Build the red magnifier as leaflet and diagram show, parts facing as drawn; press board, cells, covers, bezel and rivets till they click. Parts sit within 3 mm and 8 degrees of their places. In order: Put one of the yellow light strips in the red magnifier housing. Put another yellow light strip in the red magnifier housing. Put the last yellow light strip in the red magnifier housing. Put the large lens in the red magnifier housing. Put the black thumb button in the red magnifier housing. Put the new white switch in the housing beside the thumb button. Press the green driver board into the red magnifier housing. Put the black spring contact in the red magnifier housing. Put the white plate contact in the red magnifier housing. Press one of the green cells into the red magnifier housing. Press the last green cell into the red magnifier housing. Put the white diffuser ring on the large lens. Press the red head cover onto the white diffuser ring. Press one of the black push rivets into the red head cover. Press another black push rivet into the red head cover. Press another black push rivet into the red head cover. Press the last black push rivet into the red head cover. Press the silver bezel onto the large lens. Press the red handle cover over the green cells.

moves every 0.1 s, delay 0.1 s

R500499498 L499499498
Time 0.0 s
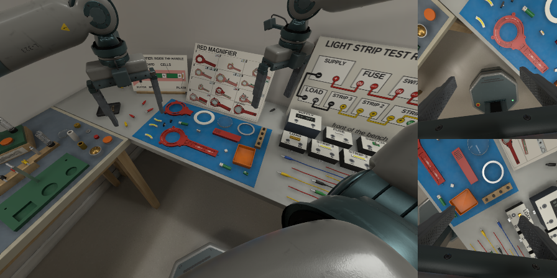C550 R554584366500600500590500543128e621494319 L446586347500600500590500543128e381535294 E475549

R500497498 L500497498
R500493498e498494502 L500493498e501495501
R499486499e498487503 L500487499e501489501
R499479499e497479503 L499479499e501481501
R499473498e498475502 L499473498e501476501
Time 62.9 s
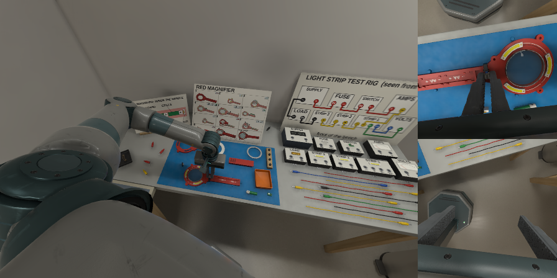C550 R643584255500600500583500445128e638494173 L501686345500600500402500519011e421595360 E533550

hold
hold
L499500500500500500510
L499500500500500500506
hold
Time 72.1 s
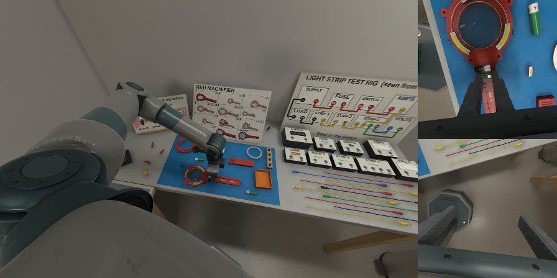C550 R643584255500600500583500445128e638494173 L506687343500600500518500598019e432586367 E533550

L499499499500500500506
hold
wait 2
L500499500
L500496500
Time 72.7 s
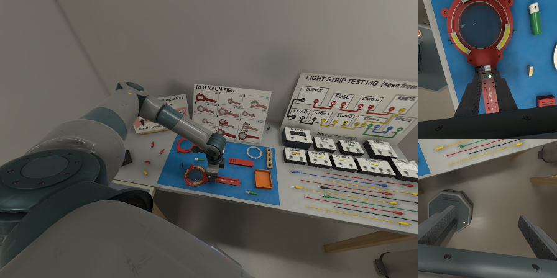C550 R643584255500600500583500445128e638494173 L506687343500600500518500598025e432586367 E533550

L499492500
L497486500
L494481502500499500500
L484479506500497500500
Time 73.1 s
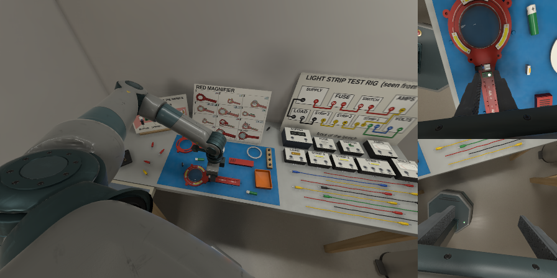C550 R643584255500600500583500445128e638494173 L505684343500600500518500598025e431584368 E533550

L470480513500494500500e468479498
L455485521500491500503
L443491527500490500500
L435496530500489500500
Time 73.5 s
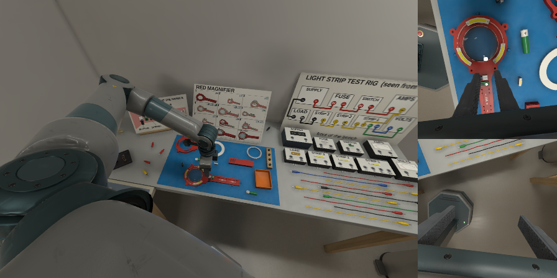C550 R643584255500600500583500445128e638494173 L496678348500600500511500599028e422579367 E533550

L432498531500489500500
L435500530500489500500
L442503526500490500500
L455507521501492500500e469489483
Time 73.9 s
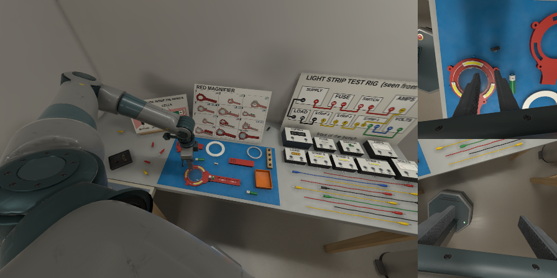C550 R643584255500600500583500445128e638494173 L477678357500600500501500600028e401572360 E533550

L470512514501494501500
L484513508
L492509503
hold
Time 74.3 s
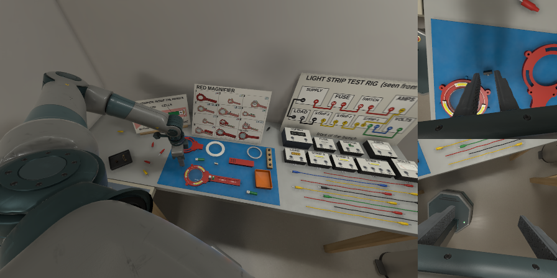C550 R643584255500600500583500445128e638494173 L465682363500600500492500600028e393570355 E533550

hold
hold
hold
L500504498
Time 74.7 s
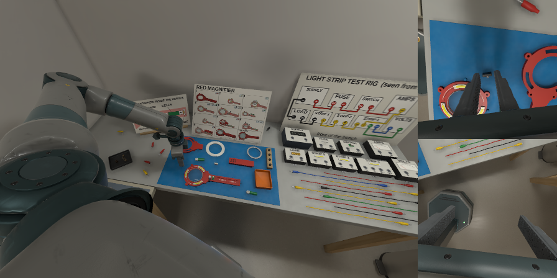C550 R643584255500600500583500445128e638494173 L465682363500600500492500600028e393570355 E533550

L501508498500499499500
L501511498
L500510499
L500507499
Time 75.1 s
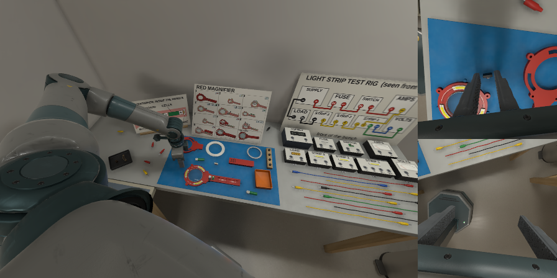C550 R643584255500600500583500445128e638494173 L465685363500600500492500600028e393571355 E533550

L500504500
hold
hold
hold
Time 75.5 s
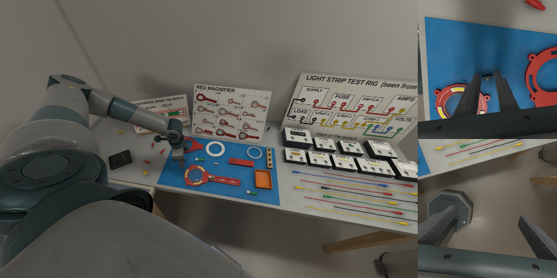C550 R643584255500600500583500445128e638494173 L465686363500600500491500600028e394572355 E533550

L499499499500500500488
hold
L499499499500500500495
hold
hold
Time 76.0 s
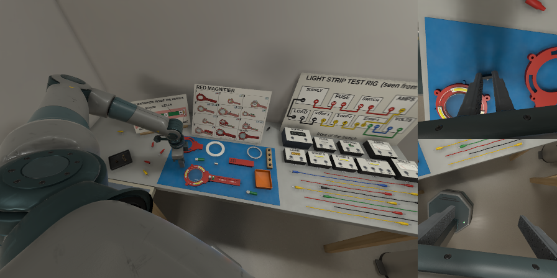C550 R643584255500600500583500445128e638494173 L465686363500600500491500600019e394572355 E533550

hold
L500499499
L500495499
L500490498
L503483497500501500500
L508479495500502500500
L523479489500505500500
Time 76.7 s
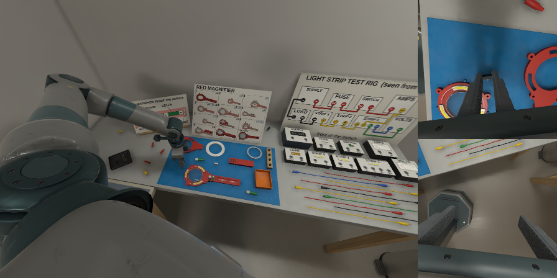C550 R643584255500600500583500445128e638494173 L465684363500600500492500600019e393571355 E533550

L538482482500507501500e528504517
L554488474500510501500e546510525
L564493470500511500500e558513528
L568497467500512500500
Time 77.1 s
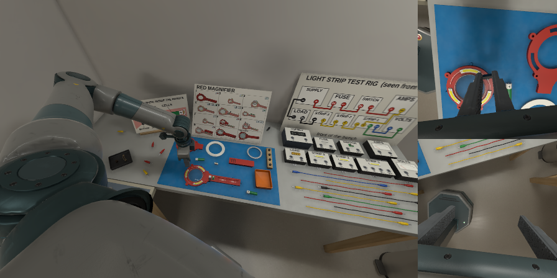C550 R643584255500600500583500445128e638494173 L473679359500600500497500600019e400572359 E533550

L569499467500511500500
L563502469500511500500
L554506473500509499500
L538512480500507499500
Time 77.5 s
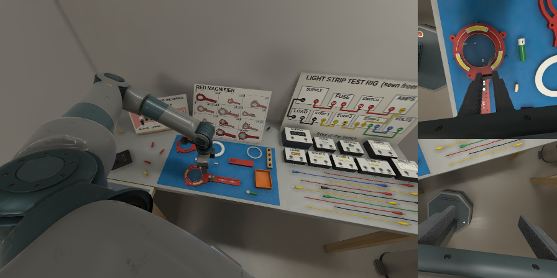C550 R643584255500600500583500445128e638494173 L495678349500600500510500599019e422578367 E533550

L524515488500505499500
L511513493
hold
L500502499
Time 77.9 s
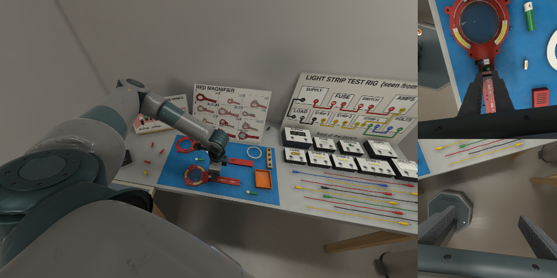C550 R643584255500600500583500445128e638494173 L508682343500600500518500598019e433584368 E533550

hold
hold
L499502500
L499505500
L499507500
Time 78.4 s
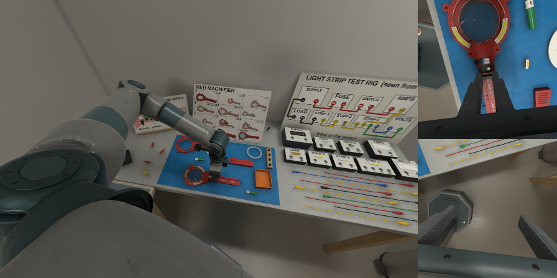C550 R643584255500600500583500445128e638494173 L508683343500600500519500598019e433584368 E533550

L499507500
L499505499
L498503499
L498502499
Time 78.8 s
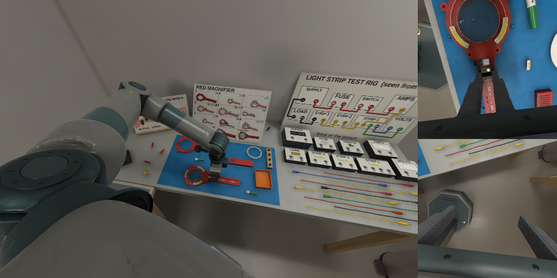C550 R643584255500600500583500445128e638494173 L508685343500600500519500598019e434585368 E533550

L498502500
hold
hold
L499499500
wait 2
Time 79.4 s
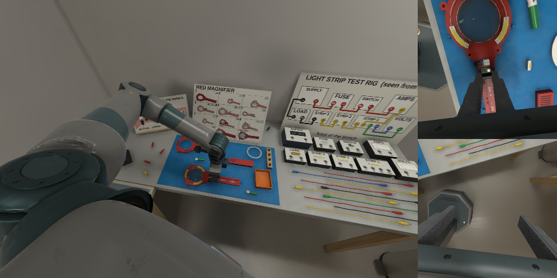C550 R643584255500600500583500445128e638494173 L508686343500600500519500598019e433586368 E533550

hold
L499499499500500500510
L499499499500500500506
hold
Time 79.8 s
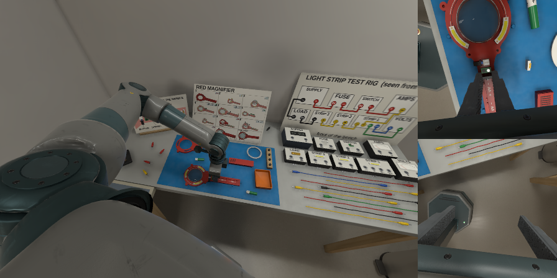C550 R643584255500600500583500445128e638494173 L508686343500600500519500598019e434586368 E533550

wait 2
L499500500
L498500500
L498497500
L498492500
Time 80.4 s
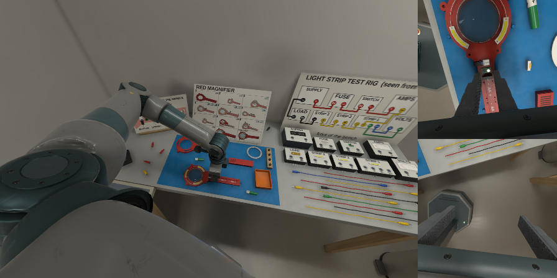C550 R643584255500600500583500445128e638494173 L508686343500600500519500598025e434586368 E533550

L499486502500509500500
L500482505500520500500
L500483512500535500500
L500486518500545500503
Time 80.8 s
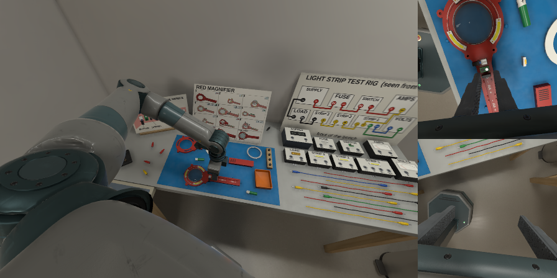C550 R643584255500600500583500445128e638494173 L508682344500600500531500595025e433583368 E533550

L500491523500552500500e505474508
L500494526500555500500
L501497527500556500500
L501498527500556500500
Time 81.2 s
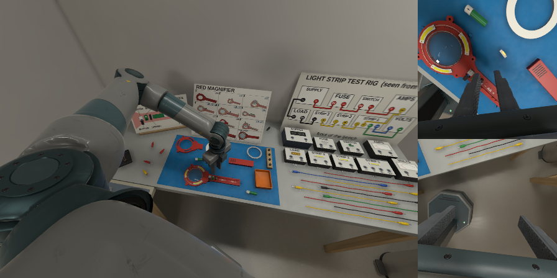C550 R643584255500600500583500445128e638494173 L509679351500600500578500563028e434576371 E533550

L501500527500556500500
L501501526501556500500e509485504
L500506522501550500500e509490503
L500510516501541500500e511493503
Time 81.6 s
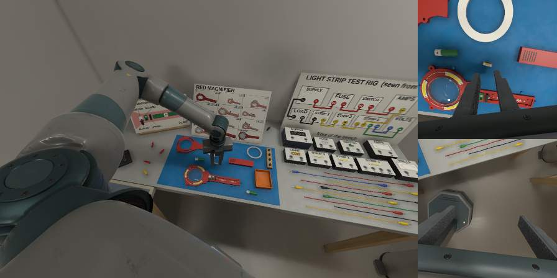C550 R643584255500600500583500445128e638494173 L509679359500600500599500512028e436570372 E533550

L500510510500527500500e507500501
L499506505500515500500e507500501
Le503501500
hold
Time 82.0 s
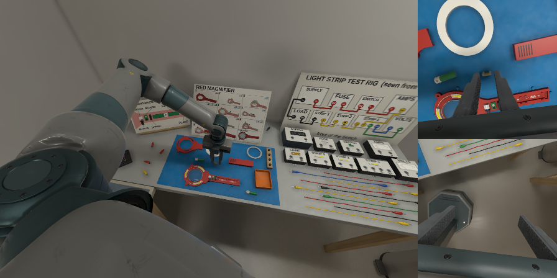C550 R643584255500600500583500445128e638494172 L509682363500600500596500474028e438569373 E533550

hold
hold
L499504500
L499509500500499500500
L499511499
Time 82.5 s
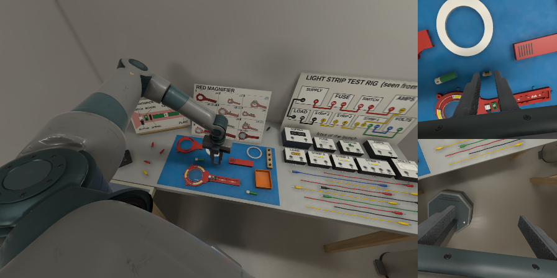C550 R643584255500600500583500445128e638494173 L509682364500600500596500473028e438569373 E533550

L499510499
L499507499
L499504499
L499502499
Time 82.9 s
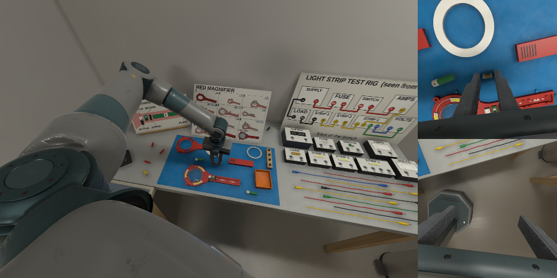C550 R643584255500600500583500445128e638494173 L509686364500600500597500474028e439571372 E533550

hold
hold
L499499500500500500488
hold
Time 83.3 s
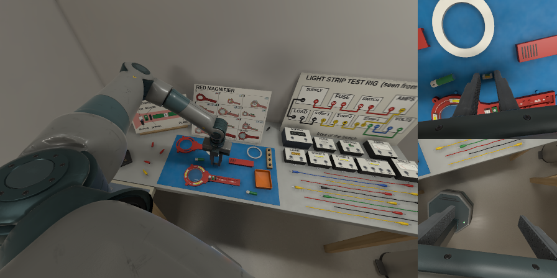C550 R643584255500600500583500445128e638494173 L509687364500600500596500474028e439572372 E533550

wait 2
L499499499500500500496
L499500499500500500505
L499499499
L500495499
L500489499500499500500
